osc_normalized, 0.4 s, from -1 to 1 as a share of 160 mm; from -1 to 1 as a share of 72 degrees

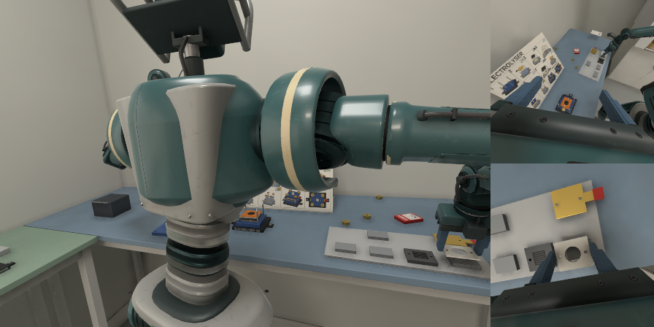R 426 -432 52, 34 9 -94, 23 -97 -1, 63. L 330 230 428, 48 -67 -56, -85 -51 -12, 110. Base. Camera -317 -357 419, 79 58 -20, 58 -81 -8

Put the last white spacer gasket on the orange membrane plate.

[-0.082, 0.529, 0.173, 0.000, 0.000, 0.000, -0.06, 0.000, 0.000, 0.000, 0.000, 0.000, 0.000, -1.00, 0.000, 0.000, 0.000]
